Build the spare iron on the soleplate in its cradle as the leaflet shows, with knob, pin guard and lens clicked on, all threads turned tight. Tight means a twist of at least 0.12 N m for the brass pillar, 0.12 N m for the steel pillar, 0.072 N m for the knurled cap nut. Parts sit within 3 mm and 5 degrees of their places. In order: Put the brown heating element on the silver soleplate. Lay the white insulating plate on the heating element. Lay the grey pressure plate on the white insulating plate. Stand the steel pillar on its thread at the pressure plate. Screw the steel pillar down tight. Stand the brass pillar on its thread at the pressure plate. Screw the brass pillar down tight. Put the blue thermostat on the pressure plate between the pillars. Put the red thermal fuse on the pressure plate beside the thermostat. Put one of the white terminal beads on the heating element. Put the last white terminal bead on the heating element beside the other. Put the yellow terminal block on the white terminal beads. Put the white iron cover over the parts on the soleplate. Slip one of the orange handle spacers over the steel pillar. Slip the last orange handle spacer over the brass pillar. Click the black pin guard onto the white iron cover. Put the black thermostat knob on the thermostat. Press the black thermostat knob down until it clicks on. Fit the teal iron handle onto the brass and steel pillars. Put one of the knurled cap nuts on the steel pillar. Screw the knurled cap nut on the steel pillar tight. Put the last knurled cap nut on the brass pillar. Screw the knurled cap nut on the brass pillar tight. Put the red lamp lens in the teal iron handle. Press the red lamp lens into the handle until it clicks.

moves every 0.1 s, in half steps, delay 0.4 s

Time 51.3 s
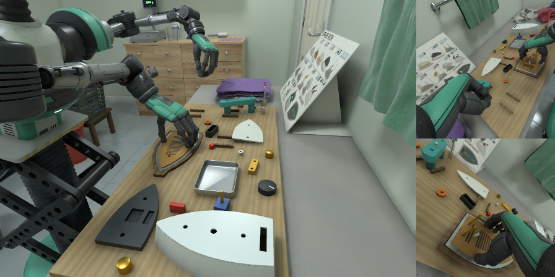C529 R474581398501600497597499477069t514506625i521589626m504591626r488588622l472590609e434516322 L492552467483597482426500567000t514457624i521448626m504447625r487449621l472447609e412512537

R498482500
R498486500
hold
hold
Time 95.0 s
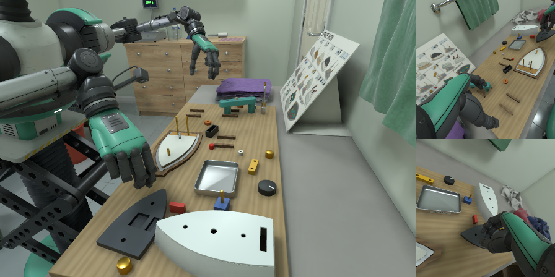C529 R463571342501600499567499426007t515538625i524565626m506555626r490540566l478539559e397525290 L492552467483597481426500568082t515502625i523405626m506405625r490460566l479461559e413519537

R502496489500558500500t500481500i500518500m500518500e542458521
R502496489500560500500t500481500i500517500m500518500e538448522
R502496489500562500500i500512499m500513499e534444525
R502494489500562500500e530448526
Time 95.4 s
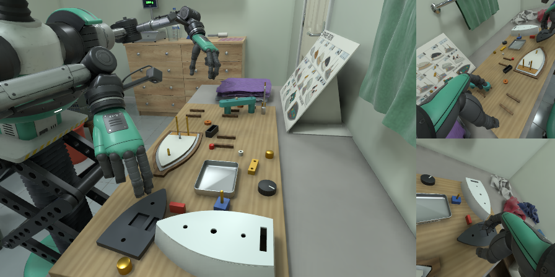C529 R463571341501600499543499410049t515515625i524579626m506579626r490540566l478539559e402524293 L492552467483597481426500567082t515502625i523405626m506405625r490460566l479461559e413519537

R500496490500562502500e526456525
R500498490500560502500i500501500e522460524
R502496491500560500500e518454525
R500496492500560500500e516456525
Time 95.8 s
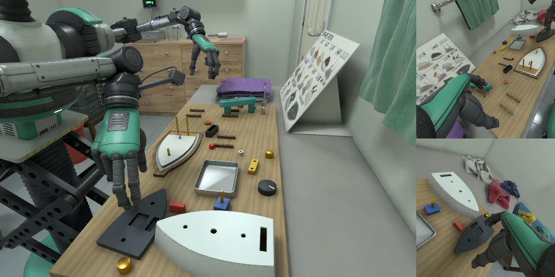C529 R463570338500600499499499400090t515494625i524599625m507599626r490540566l478539559e410513298 L492552467483597481426500567082t515502625i523405626m506405625r490460566l479461559e413519537

R500496492502562500500e512458524 Le498500500
R502496489502562500500e508474517
R501498487500560502500e506498507
R499500488500560502500e504508499
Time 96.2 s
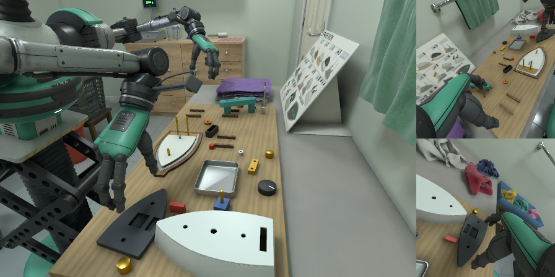C529 R463570336500600498455498411092t515494625i524601625m507601625r490540566l478539559e415504303 L492552466483597481426500568082t515502625i523405626m506405625r490460566l479461559e413519537

R499500488500560500500
R502496489500560500500
R499498488502562500500
R499498488502562500500
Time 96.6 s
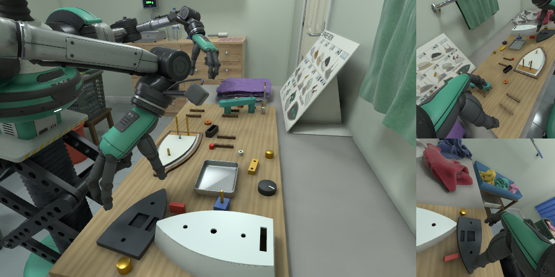C529 R463569333499600499420498440092t515493625i524601625m507601625r490540566l478539559e417498307 L492552467483597481426500567082t515502625i523405626m506405625r490460566l479461559e413518537

R499500488500560500500
R500506490500558502500
R500510492500554500500e487508487
R501510494500548500500e487504489
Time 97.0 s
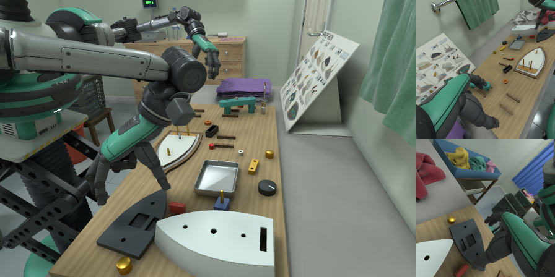C529 R464569331499600500401499483092t515493625i524601625m507601625r490540566l478539559e417501305 L492552467483597480426500567082t515502625i523405626m506405625r490460566l479461559e413518537

R500512498502536500500
R500522500502518500500
R500526500
R500514500
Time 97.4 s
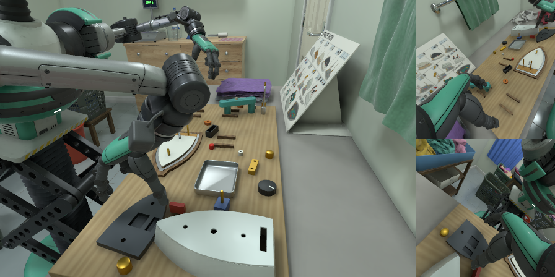C529 R464570329498600500403499525092t515493625i524601625m507601625r490540566l478539559e414503302 L492552466483597481426500567082t515502625i523405626m506405625r490460566l479461559e413519537

hold
hold
hold
hold
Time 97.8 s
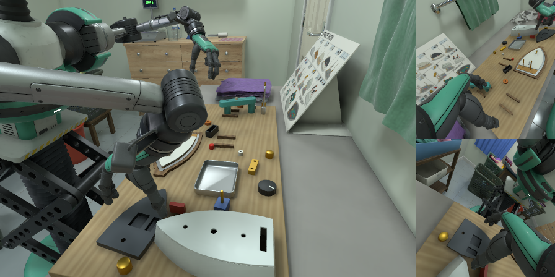C529 R464575329498600501407498537092t515493625i524601625m507601625r490540566l478539559e413505301 L492552467483597481426500567082t515502625i523405626m506405625r490460566l479461559e413518537

R500514498
R498528498
R498534498
R500532498
R500526500
R500518500
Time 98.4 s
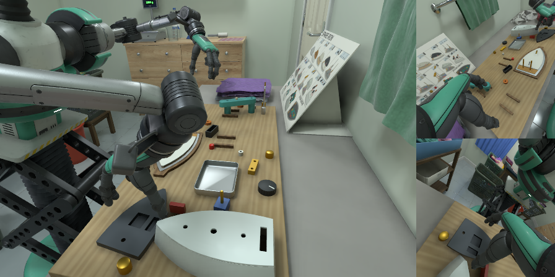C529 R464575329499600501407498536092t515493625i524601625m507601625r490540566l478539559e413506301 L492552467483597481426500568082t515502625i523405626m506405625r490460566l479461559e413518537

R500510500
hold
hold
Rt500504499i500494500m500494500
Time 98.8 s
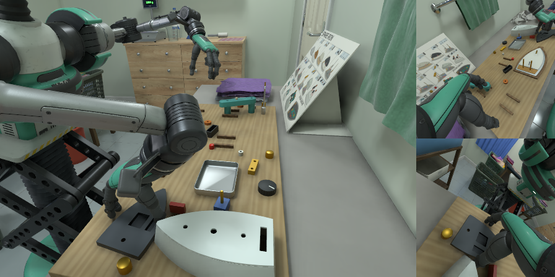C529 R463582329498600501407498536092t515493625i524601625m507601625r490540566l478539559e414509301 L492552466483597481426500568082t515502625i523405626m506405625r490460566l479461559e413518537

hold
R500502500t500504500i500494500
Rt500507500i500498500m500494500
R500504498t500508501i500499501m500494501
Rm500494501
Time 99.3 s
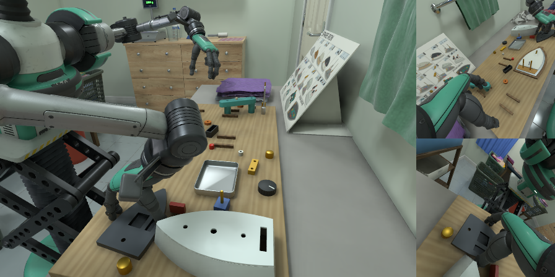C529 R463584329499600501407498536092t515494625i524599625m507601625r490540566l478539559e414509301 L492552467483597481426500568082t515502625i523405626m506405625r490460566l479461559e413518537

R500502498t500508501m500494501
Rt500502501i500501500
hold
Rm500495500
Rt501500500i500501500m500495500
Rt501500500
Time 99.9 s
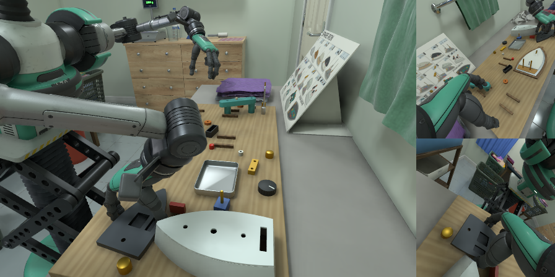C529 R463583329499600501407498536083t515498624i524595626m507596625r490540566l478539559e414509301 L492552467483597480426500567082t515502625i523405626m506405625r490460566l479461559e413518537

Rt501507501i499497500m500497500r500500499
Rt501523501i499489501m500490499r500500498l501501498
Rt502538498i499482501m499483498r500500497
Rt502541497i499482501m499481498r500500497l501501497
Rt502540496i499482501m499480498r500500497
Rr500500497l500500498
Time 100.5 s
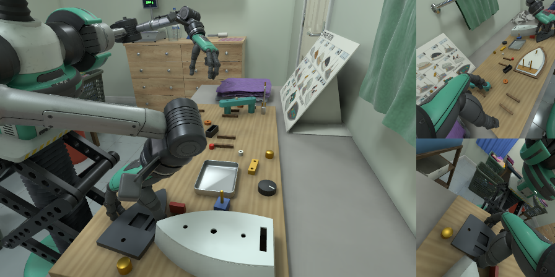C529 R463583329499600501407498536081t514498624i524595626m507593625r490540566l478539559e414509301 L492552467483597480426500568082t515502625i523405626m506405625r490460566l479461559e413518537

Ri499482500r500500497l500500498
Rr500500497l500500498
R498502500
Rr500501497l500501498
hold
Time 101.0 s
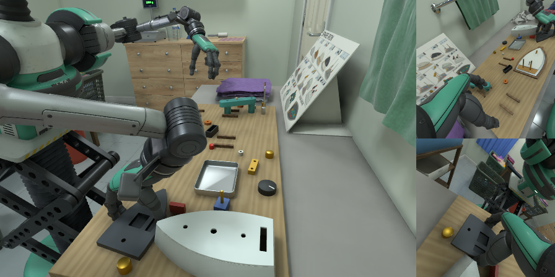C529 R464583329499600501407499536077t514500625i523594626m506591625r491540562l479540556e414509301 L492552467483597480426500567082t515502625i523405626m506405625r490460566l479461559e413518537

R500504500
Rr499501499l500501498
hold
hold
R498500500r500501499
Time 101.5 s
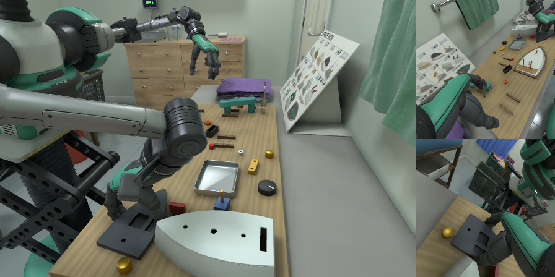C529 R464583329499600501407499536077t514500625i523593626m506591625r491541558l479541553e414509301 L492552467483597481426500568082t515502625i523405626m506405625r490460566l479461559e413518537

R498498500
R500494500
R500490500
R498486500
R498482500
hold
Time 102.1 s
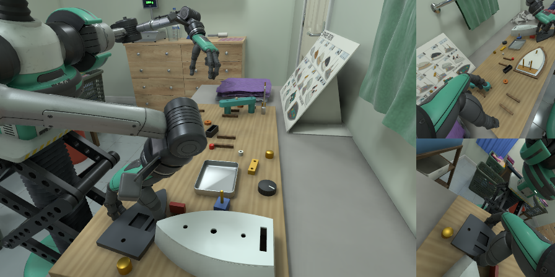C529 R464583329499600501407499536077t514501625i523593626m506591625r490542556l478542551e414509301 L492552466483597481426500567082t515502625i523405626m506405625r490460566l479461559e413519537

hold
R500492502
hold
R500492500t502542494i499479500m500479496r500501500
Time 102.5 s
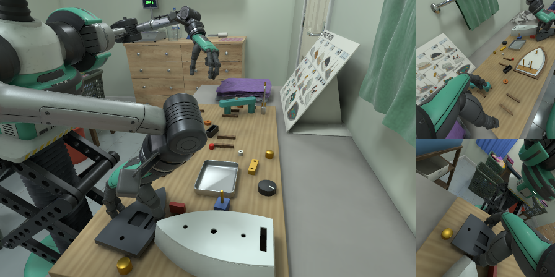C529 R463581328499600501407498536077t514501625i523594626m506592625r490542556l478542551e414509301 L492552466483597481426500568082t515502625i523405626m506405625r490460566l479461559e413519537

R498488500t502544494i499478500m500477496
R498484500
R498474500t502544494m500477496
R498466502
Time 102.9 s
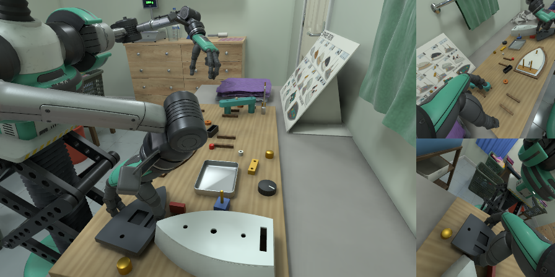C529 R464581329499600501407498536077t514501625i523594626m506592625r490542556l478542551e414508301 L492552466483597481426500567082t515502625i523405626m506405625r490460566l479461559e413518537

R499464504498492500500
R499466506498482500500
R503468512500474500500
R502470516500468500500
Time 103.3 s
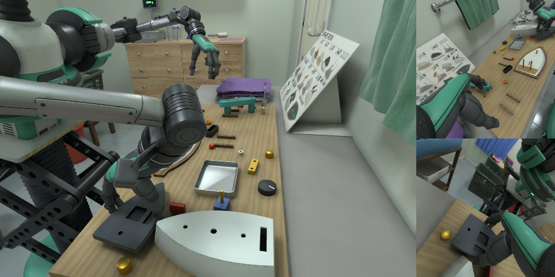C529 R463578328499600501407498536077t514501625i524594626m506591625r490543556l478542551e413507300 L492552466483597481426500567082t515502625i523405626m506405625r490460566l479461559e413518537

R501476524500462500500
R503482532500458500500
R504488536500456500500
R504494536500456500500
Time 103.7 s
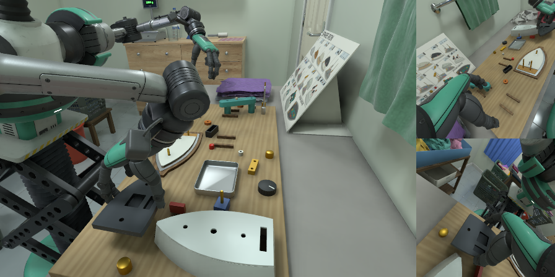C529 R464571330499600500403498522077t514501625i524594626m506591625r490543556l478542551e414505302 L492552466483597481426500567082t515502625i523405626m506405625r490460566l479461559e413518537

R504494534500454500500e522486526
R504494534500454500500t504545494i498478500e521476530
R504494534500456500500e522470532
R504494534502456500500e517476529
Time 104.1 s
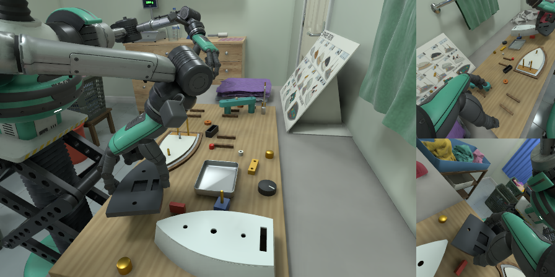C529 R465569337498600500400498491077t514501625i524594626m507592625r490543556l478542551e418503306 L492552466483597481426500568082t515502625i523405626m506405625r490460566l479461559e413518537

R503494532500456500500e515488523
R503492532500456500500e513490522
R503494530500456500500e512484524
R505494530500456498500e509472529
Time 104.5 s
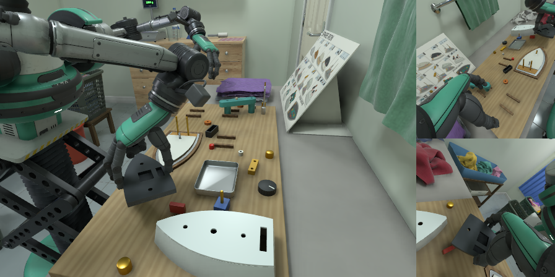C529 R466569344498600500409498458077t514501625i524594626m506591625r490543556l478542551e423499312 L492552466483597481426500568082t515502625i523405626m506405625r490460566l479461559e413519537

R505494530500456500500e506470527
R503492532500456500500e505478521
R501492531502456500500e503486516
R503496530500454500500e505494513
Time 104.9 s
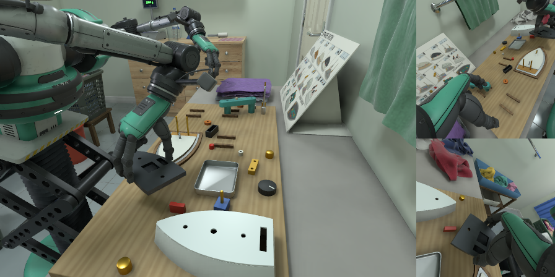C529 R467569350498600499428498430077t514501625i524594626m506591625r490543556l478542551e426496317 L492552466483597481426500567082t515502625i523405626m506405625r490460566l479461559e413519537

R507494529500454498500e503490514
R505494530500456500500e501486512
R501494531500456500500e500488510
R501492531500456500500e501488512
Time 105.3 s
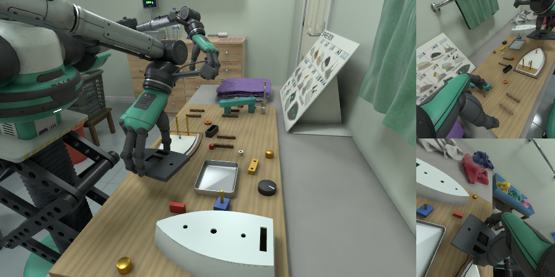C529 R467569357498600499455498411077t514501625i524594626m506591625r490543556l478542551e427492322 L492552467483597481426500568082t515502625i523405626m506405625r490460566l479461559e413519537

R503494530500456500500
R505492530502456498500
R505494530502456500500
R503492530500456500500
